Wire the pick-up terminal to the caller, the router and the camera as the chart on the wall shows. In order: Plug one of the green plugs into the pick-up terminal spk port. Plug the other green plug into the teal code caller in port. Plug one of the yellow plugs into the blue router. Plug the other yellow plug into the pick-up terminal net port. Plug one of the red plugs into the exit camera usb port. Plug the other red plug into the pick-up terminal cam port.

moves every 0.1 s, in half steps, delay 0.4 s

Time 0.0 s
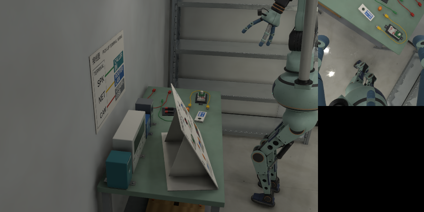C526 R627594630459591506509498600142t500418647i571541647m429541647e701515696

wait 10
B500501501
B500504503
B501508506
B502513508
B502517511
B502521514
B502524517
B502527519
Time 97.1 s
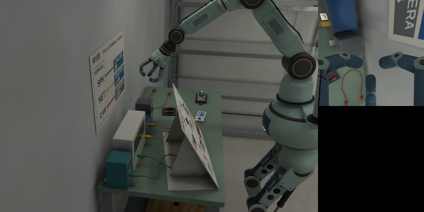C526 R492635603448585506439458567030t500477633i520511632m480511632e599538593

B500463500
B500465500
R500500500 B500467499
B500470499
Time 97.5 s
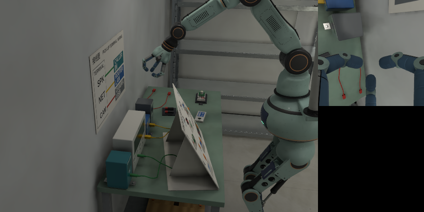C526 R494635619448585506439458567030t500477633i520511632m480511632e602538610

B500471500
B500475500
B500479500
B499482500
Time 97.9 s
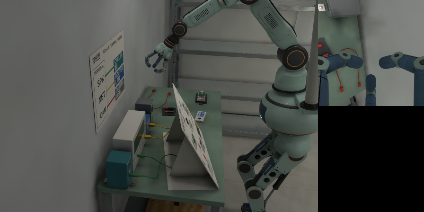C526 R497635634448585506439458567030t500477633i520511632m480511632e605538624

B499485500
B500489500
B500493500
hold
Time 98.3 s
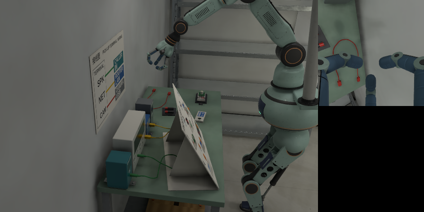C526 R498635644448585506439458567030t500477633i520511632m480511632e606538634

hold
hold
hold
hold
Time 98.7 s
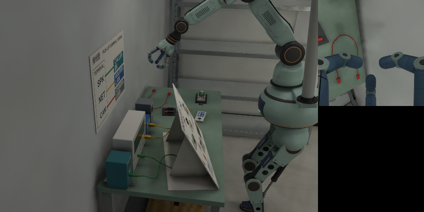C526 R499635647448585506439458567030t500477633i520511632m480511632e607538637

R511520516497508495500
R522542533492516490500
R527562548488524487500
R530574555487528485500
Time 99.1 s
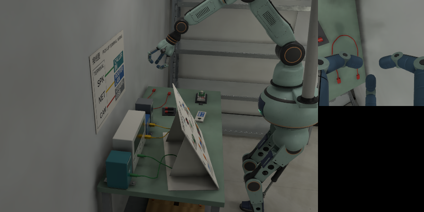C526 R499635647448585506439458567030t500477633i520511632m480511632e607538637

R531578561489530484500
R528576565489532484500
R525570568490530480500
R526562572491526476500
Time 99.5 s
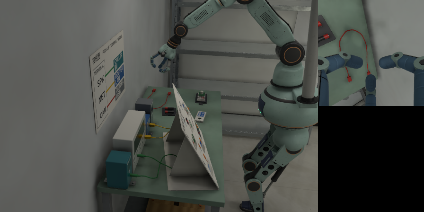C526 R505647656457590507448469579030t500477633i520511632m480511632e603542641

R524552574493522472500
R524548576494520468500
R522552576494516468500
R519554567495512473500
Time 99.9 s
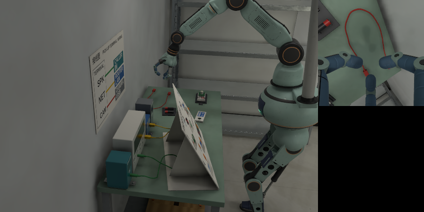C526 R511663671473596508463482591030t500477633i520511632m480511632e596551649

R513554547498508479500
R506544524500504490500
R503526507501502496500
hold
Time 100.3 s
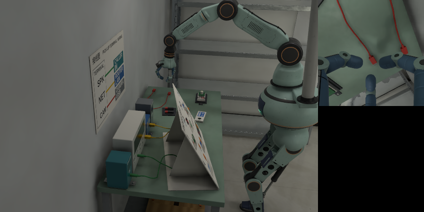C526 R517674687496600505472494596030t500477633i520511632m480511632e589566659

hold
hold
hold
R504520503
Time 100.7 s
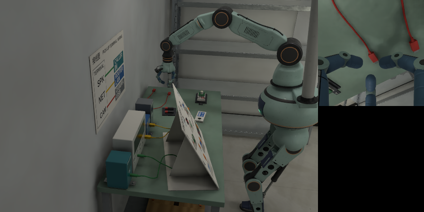C526 R518680690501600505474496596030t500477633i520511632m480511632e587573661

R509540504
R515558505500502500500
R517564505
R513560505
R507548504
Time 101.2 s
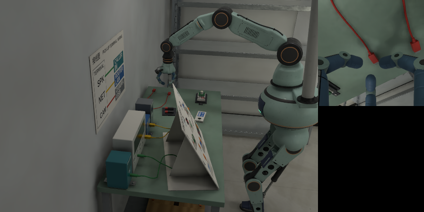C526 R519684691501600505474495596030t500477633i520511632m480511632e586575661

R502536500
R500526500
R500512500
R500504500
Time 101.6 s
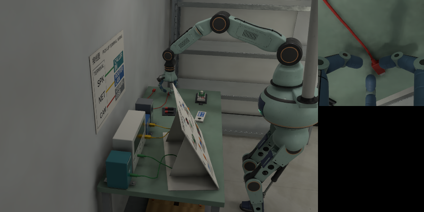C526 R521697692501600505474496597030t500477633i520511632m480511632e584581663

hold
hold
Rt500505500i496498500m504498500
hold
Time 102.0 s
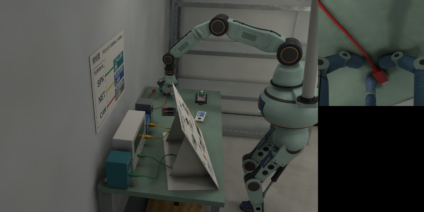C526 R522700692501600505474495597030t500477632i520511632m480511632e584583663

Ri496498500m504498500
Rt500503500i496497500m504498500
Rt500503500i496497500m504498500
Rt500503500i496497500m504498500
Rt500504500i496498500m504498500
Rt500504500i500501500m500501500
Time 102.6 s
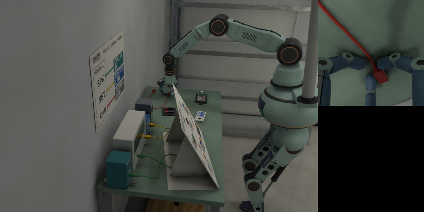C526 R522700692501600505474495597021t500482632i516509632m484509632e584584663

Rt500504500
Rt500504500
Rt500504500
Rt500504501
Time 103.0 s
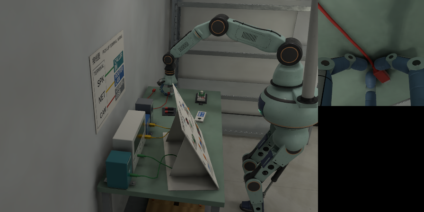C526 R521700692501600505474495597014t500486632i513507633m486507633e584584663

Rt500504501
Rt500501500i499500499m501499499
Rt500502498i495497497m505497497
Rt500504496i491495495m509495495
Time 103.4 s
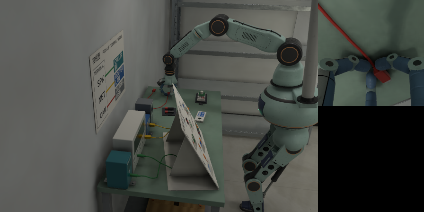C526 R522700692501600505474495597012t500491632i514508633m486509633e584584663

Rt500507494i488493492m512493492
hold
R500498500t500505497i492494495m506498497
R500494500t500503498i494496496m504499498
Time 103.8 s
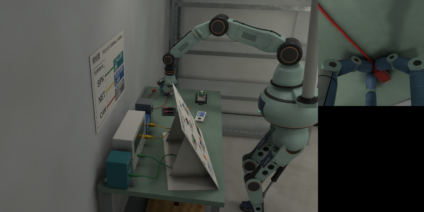C526 R522700692501600505474495597008t500494632i513507632m487507632e584584663

R500488500
R500478500t500504498i493495496
R500466500
R500456500
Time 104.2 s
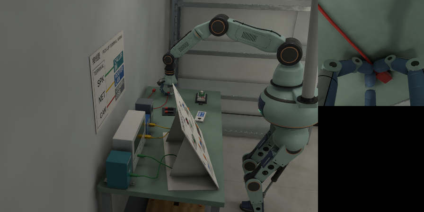C526 R521700692501600505474495597002t500495631i511507631m491504630e584583663

R502454500
R500470500
R500490500m505499497
hold
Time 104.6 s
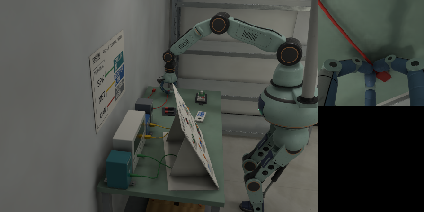C526 R521694692501600505474495597002t500495631i511507632m491504630e585578663

hold
R498474491499498504500t500505496i491494494m506498496
R494446480498494508500t500508494i488493491m509496494
R487428463499488516500i488492491
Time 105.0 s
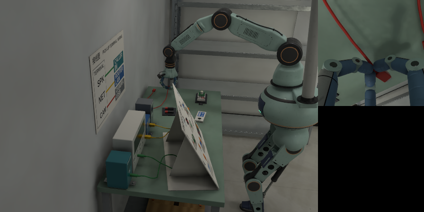C526 R522689692501600505474495597002t500495632i511507632m491504630e586576662

R484426448500480522500
R482424437501476525500m509496494
R483428433503476525500t500508494i488492491m510495493
R485432434508474524500t500508495m509496494
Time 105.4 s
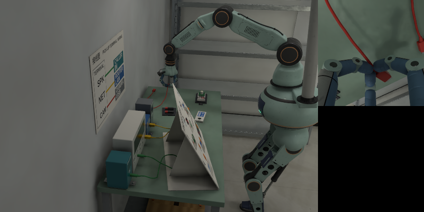C526 R520682689497600504472495596001t500496631i510507632m491504630e589566659

R486432434510474522500
R489434433512474521500
R493434433515472519500m510495493
R497432432517472516500
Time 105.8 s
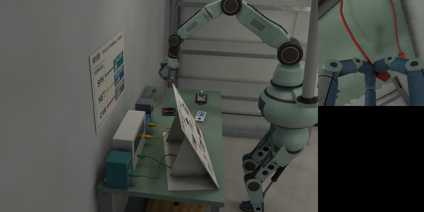C526 R516665675477597504457486589001t500496631i510507632m492504630e598550651

R499432431518472512500
R503432425517470509500t500508494
R507434422513468505500
R510436418510468502500
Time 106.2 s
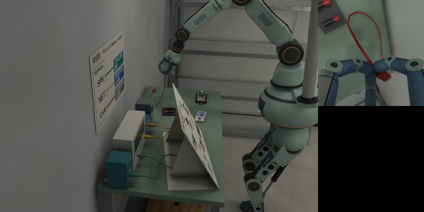C526 R514651661461592508443470576001t500496631i510507632m492504630e607539642

R512442417504466499500
R514452417496464497500
R513464421491466494500t500509493i486491489m511494491
R512482431487468493500t500510492i485490488m513493490
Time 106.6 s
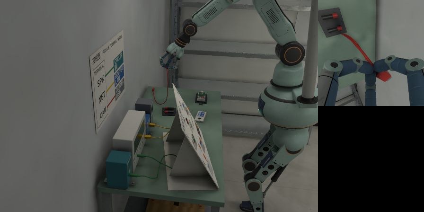C526 R515636644454588508430458557001t500496631i510507632m492504630e616530634

R508498440483468495500t500512491i483489486m514493488
R504514450479468494500
R498528457477470493500
R492544466474472495500m514492488
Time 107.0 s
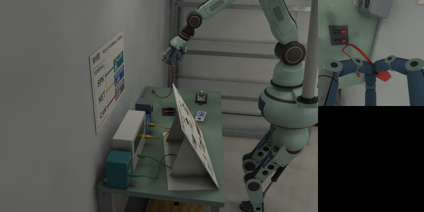C526 R518626626455589494416461538001t500496631i510507632m492504630e621527632

R492558470474472495500
R489574473476472497500
R487590475478474498500t500510493i485489488m513493490
R484596477486478497500t500511491i483489486m514492488
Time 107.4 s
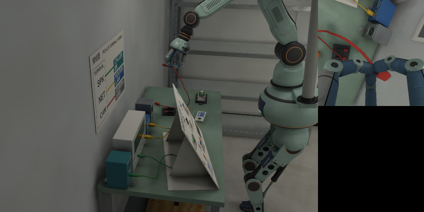C526 R519630615463589472408469523000t500497631i509507632m492504630e615531633

R486602477498482498500t500508494i487491490m510494492
R489602475512488500500m510495492
R491598474524492501500t500510493i486490489m512494491
R491592474533498500500t500511492i485489487m513493489
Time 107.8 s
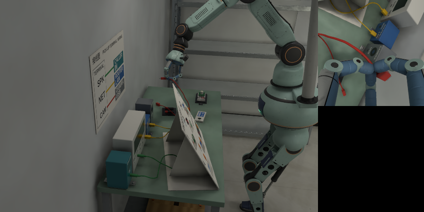C526 R517647608474583451404475509000t500497631i509507632m492504631e600544636

R492584476536500501500t500512490i483488485m515492487
R494584480536502501500
R495580485532504502500
R496570489522502502500
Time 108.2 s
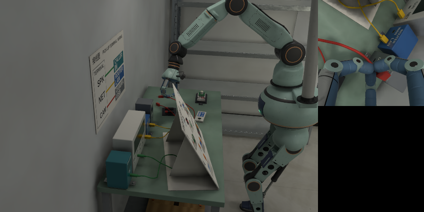C526 R514669603479589459403476498000t500497632i509507632m492504631e591556630

R497550495512502502500
R498528500t500511492i485490488m513493490
Rt500508494i488491490m510495492
R500500500
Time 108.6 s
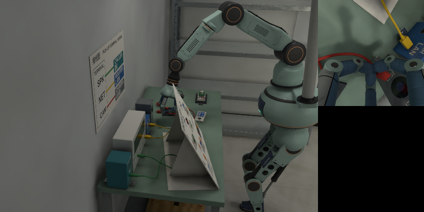C526 R513687600478596482403476493000t500497632i509507632m492504631e586565621

hold
Rt500509494
hold
hold
